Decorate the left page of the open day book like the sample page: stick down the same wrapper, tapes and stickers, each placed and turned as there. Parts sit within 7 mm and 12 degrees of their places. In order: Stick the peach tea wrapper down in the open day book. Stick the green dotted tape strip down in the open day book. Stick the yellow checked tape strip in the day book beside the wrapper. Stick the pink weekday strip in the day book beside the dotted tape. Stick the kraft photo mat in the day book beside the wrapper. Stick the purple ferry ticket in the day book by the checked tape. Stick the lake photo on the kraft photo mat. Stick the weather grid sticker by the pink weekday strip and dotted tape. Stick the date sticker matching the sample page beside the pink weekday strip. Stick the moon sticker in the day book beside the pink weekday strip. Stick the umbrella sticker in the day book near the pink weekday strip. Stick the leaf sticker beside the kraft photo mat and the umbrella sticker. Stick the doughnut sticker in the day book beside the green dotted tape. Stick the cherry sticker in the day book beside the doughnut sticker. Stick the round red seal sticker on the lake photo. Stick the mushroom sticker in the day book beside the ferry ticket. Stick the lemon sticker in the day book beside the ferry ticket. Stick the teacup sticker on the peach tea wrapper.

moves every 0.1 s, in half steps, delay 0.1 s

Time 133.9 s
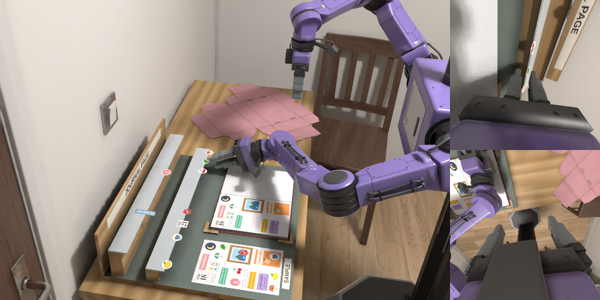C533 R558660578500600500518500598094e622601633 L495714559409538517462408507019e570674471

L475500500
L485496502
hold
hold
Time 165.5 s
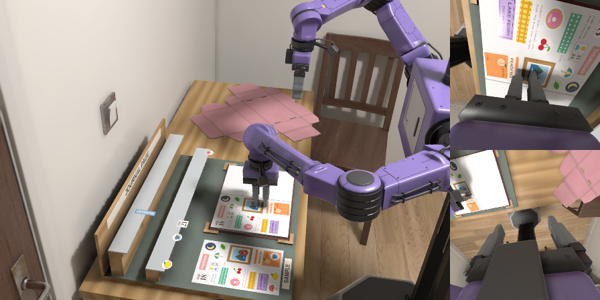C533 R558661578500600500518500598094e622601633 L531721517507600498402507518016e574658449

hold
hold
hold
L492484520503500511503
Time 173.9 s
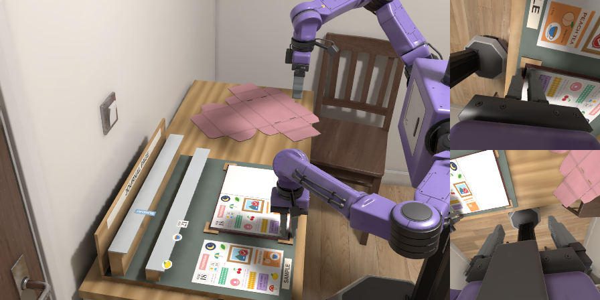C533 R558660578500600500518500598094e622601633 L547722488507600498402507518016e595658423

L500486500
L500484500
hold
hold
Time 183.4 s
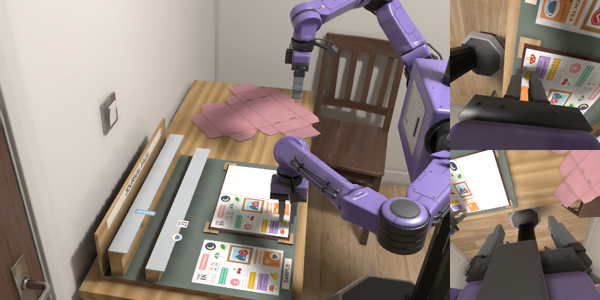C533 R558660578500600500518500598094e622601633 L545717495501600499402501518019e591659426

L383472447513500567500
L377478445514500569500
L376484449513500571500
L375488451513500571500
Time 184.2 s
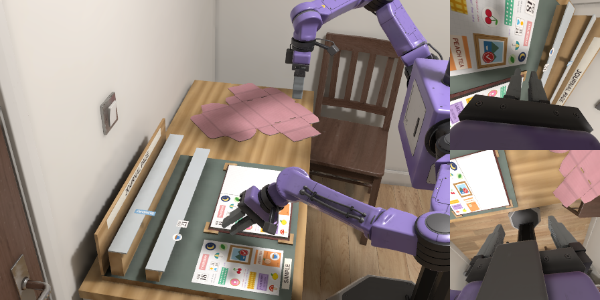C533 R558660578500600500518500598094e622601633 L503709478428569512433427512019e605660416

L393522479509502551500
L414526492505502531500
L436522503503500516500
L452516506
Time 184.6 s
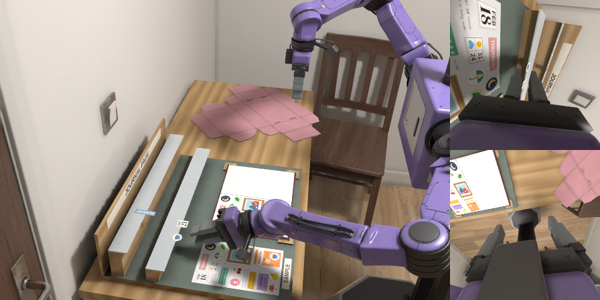C533 R558660578500600500518500598094e622601633 L483712473410541516460409508019e601668420

L467506506
L475500505
L486496504
hold
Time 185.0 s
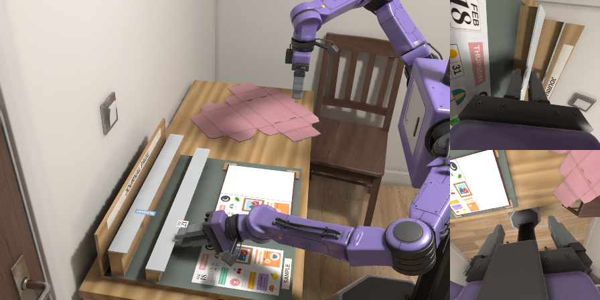C533 R558660578500600500518500598094e622601633 L475714474409538516463407507019e596671425

L499498502
hold
hold
L500500500500500500481
hold
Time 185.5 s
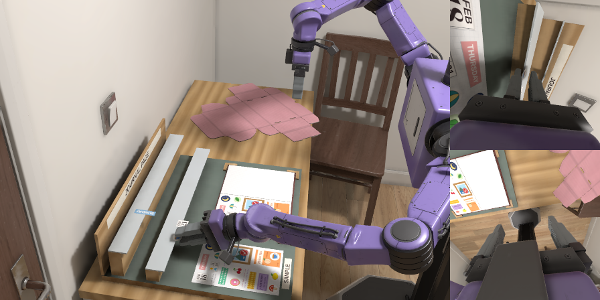C533 R558660578500600500518500598094e622601633 L474713474409538516463407507019e595671425

hold
hold
L500496500
L502486501
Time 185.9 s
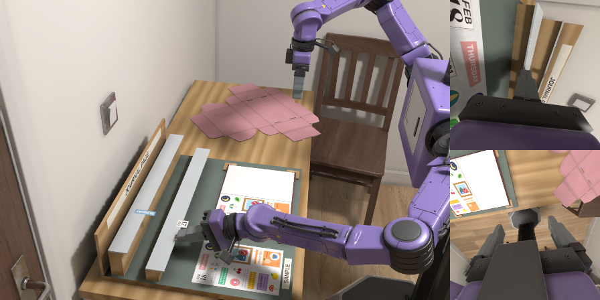C533 R558660578500600500518500598094e622601633 L475713474409538516463407507000e595671425

L519474506499500497500
L548468519499500496500
L583470536497500489500
L611480555496500480500
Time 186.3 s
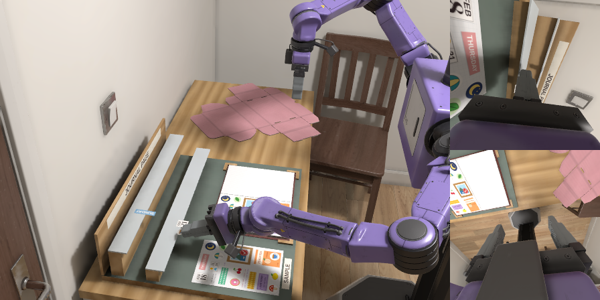C533 R558660578500600500518500598094e622601633 L479709476409539516461408508000e597668423

L625490568494500471500
L631500577494500467500
L632506579494500467500
L632510579494500467500
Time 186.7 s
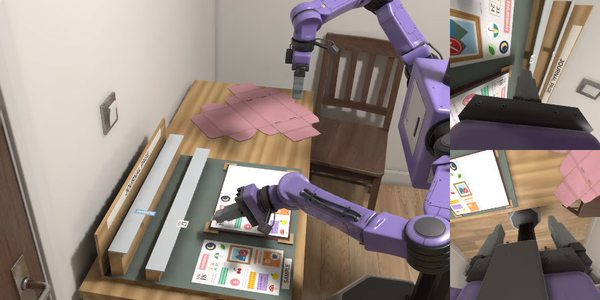C533 R558660578500600500518500598094e622601633 L501707488417554514447416510000e602663419

L632514579494500465500
L632516581494500465500
L631520583494500465500
L631526583494500465500e453516536
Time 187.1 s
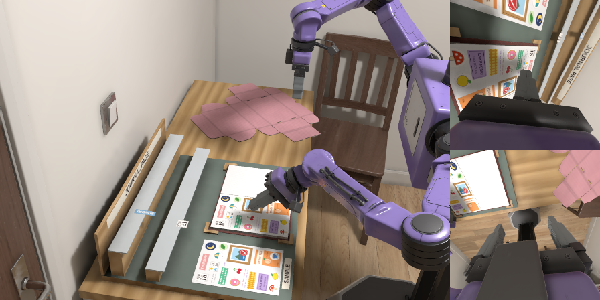C533 R558660578500600500518500598094e622601633 L525710502430570512431429513000e601662419

L616530572495500469500
L588534553495500477500
L551526531498500487500
L523516513
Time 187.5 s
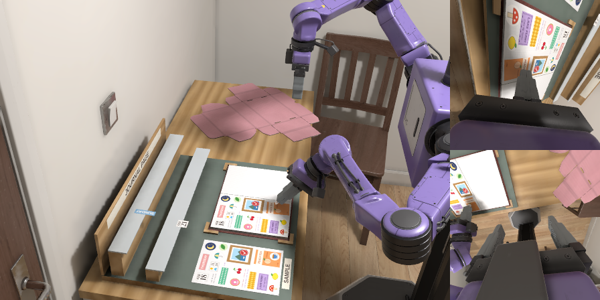C533 R558660578500600500518500598094e622601633 L544715513443581509420442515000e593665425

hold
hold
hold
L499508502
L501514503499500497500
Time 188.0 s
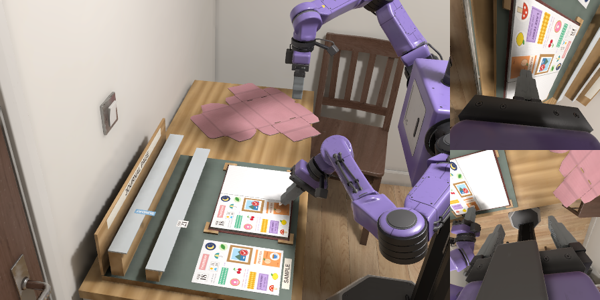C533 R558660578500600500518500598094e622601633 L546716514444582510419443515000e592665426

L504518501497500482500
L504514499494500467510
L504510499491500455507
L506508500490500451500
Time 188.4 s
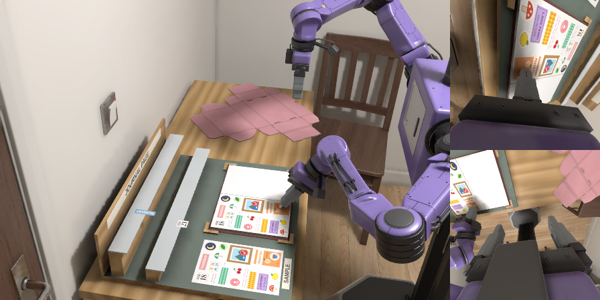C533 R558660578500600500518500598094e622601633 L546718514451587508414451516010e590665428

L506506500491500449505
L506506500492500451506
L504506499492500453500
L504506499492500460500
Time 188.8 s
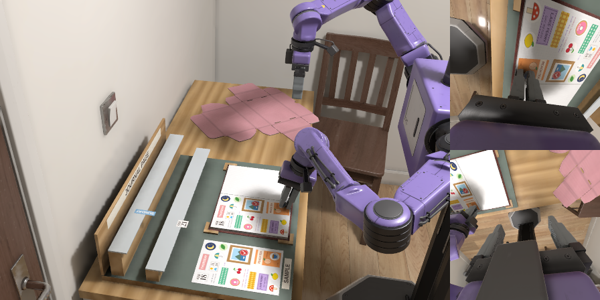C533 R558660578500600500518500598094e622601633 L547720514480598503404480518010e585664433

L503508499494500467500
L503508499496500474500
L501510498
L500510500498500493500
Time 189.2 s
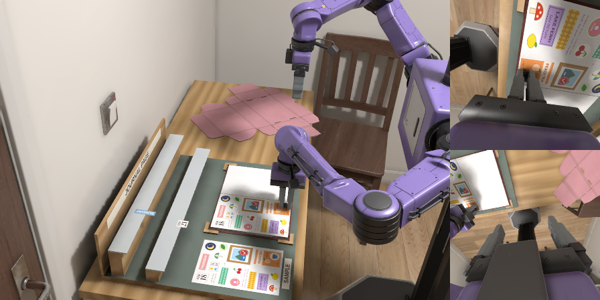C533 R558660578500600500518500598094e622601633 L548721514503600499402503518011e581663438

L500508500
hold
L500502500
L500496500
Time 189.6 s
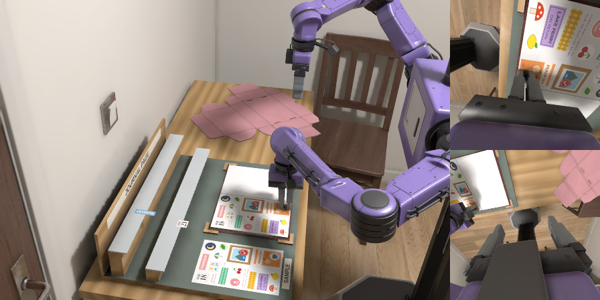C533 R558660578500600500518500598094e622601633 L548722514506600498402506518010e580663439

L500494500
L502490501500500500506
L511492499
L520496498499500497500
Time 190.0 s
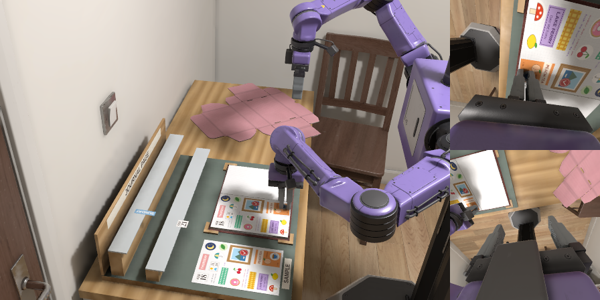C533 R558660578500600500518500598094e622601633 L548721514506600498402506518015e580663439

L518502497
L509506497
L503510499
L500512500
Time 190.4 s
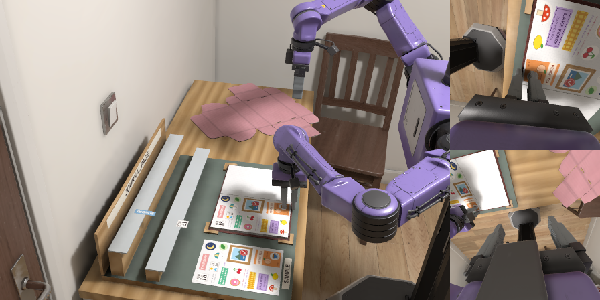C533 R558660578500600500518500598094e622601633 L550721514507600498402507518016e581663438

L500510500
L500506500
L500496500
L500486500501500498500
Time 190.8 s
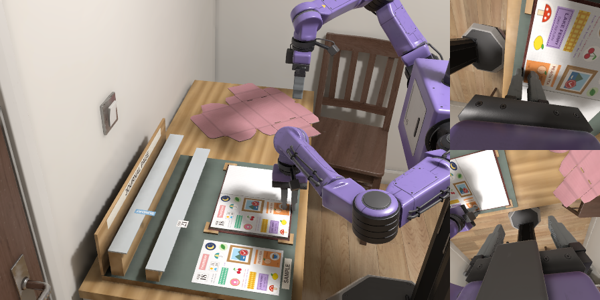C533 R559660578500600500518500598094e622601633 L550721514507600498402507518016e581663438

hold
L500494500
L502504501
L500510500
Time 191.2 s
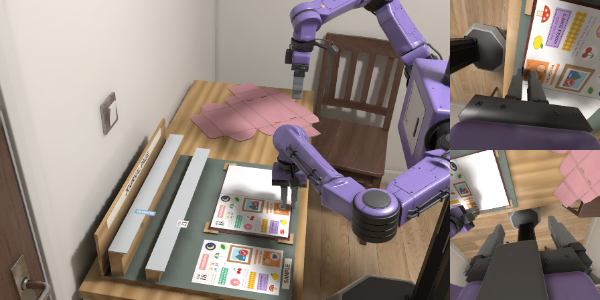C533 R558660578500600500518500598094e622601633 L550720514507600498402508518016e581663438

L500512500
L500512500e502512501
L500508500
L500504500
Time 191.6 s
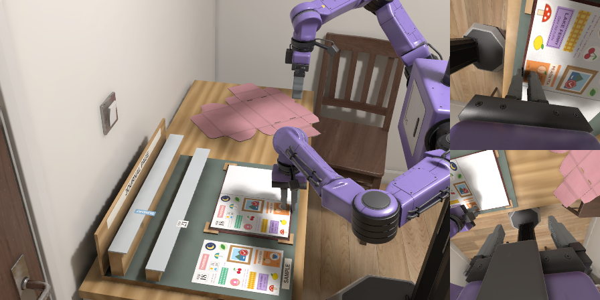C533 R558660578500600500518500598094e622601633 L550721514507600498402508518016e581663438

L500494500
L500484500
L500484500
hold
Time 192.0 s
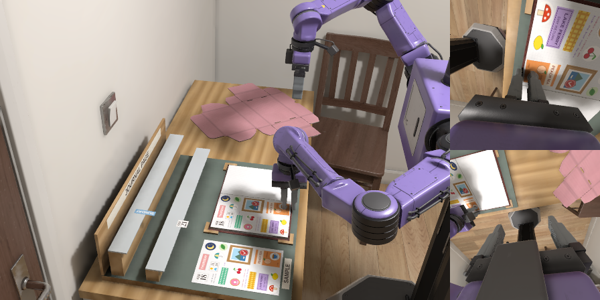C533 R558661578500600500518500598094e622601633 L550721514507600498402508518016e581664438

L502496501
hold
hold
L499480497501500504500
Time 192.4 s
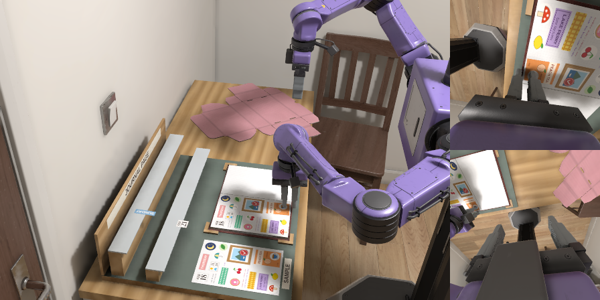C533 R558660578500600500518500598094e622601633 L550719514507600498402508518016e581663438

L498456493502500507540
L496424480502500513540
L493406462503500516530
L488398444502500520500
